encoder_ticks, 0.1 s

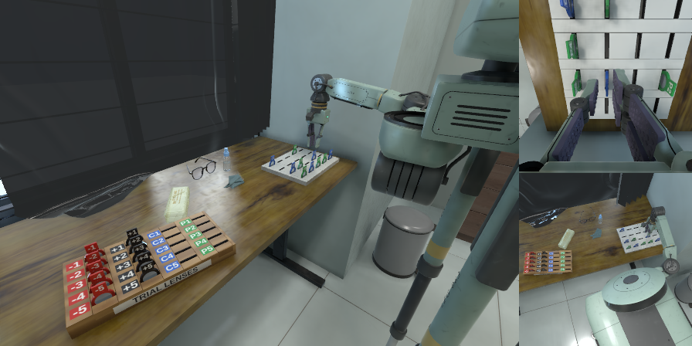R joints 93 98 -83 82 -83 98 -94, 586 -453 104, 0 1 -100, 99 -11 0, 18. Torso joints 578. Base. Camera 237 523 451, 49 -75 -44, -83 -55 2
3109,3159,1101,2985,1105,3159,981,18,578,0,0,2048

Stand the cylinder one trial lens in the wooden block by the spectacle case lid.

3103,3151,1089,2954,1089,3146,953,18,578,0,0,2048
